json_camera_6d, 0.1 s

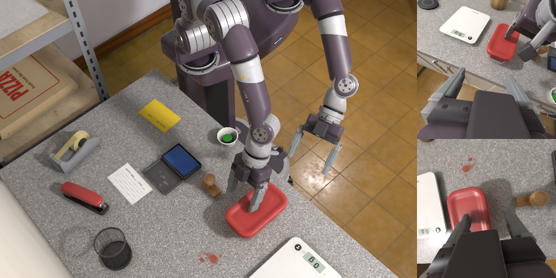R 92 156 1303, -20 81 55, -64 -53 55, 77. L 271 60 1317, -39 90 18, -82 -43 37, 94. Camera 1233, -6 -58 -82
{"right": {"position": [0.092, 0.156, 1.303], "rotation": [-0.737, 0.240, -0.632, -0.644, -0.532, 0.550], "gripper": 0.077}, "left": {"position": [0.271, 0.060, 1.317], "rotation": [-0.412, -0.003, -0.911, -0.821, -0.432, 0.372], "gripper": 0.094}}

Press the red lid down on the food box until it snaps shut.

{"right": {"position": [0.091, 0.158, 1.308], "rotation": [-0.729, 0.251, -0.637, -0.648, -0.551, 0.525], "gripper": 0.077}, "left": {"position": [0.272, 0.063, 1.316], "rotation": [-0.411, 0.000, -0.912, -0.822, -0.433, 0.370], "gripper": 0.094}}
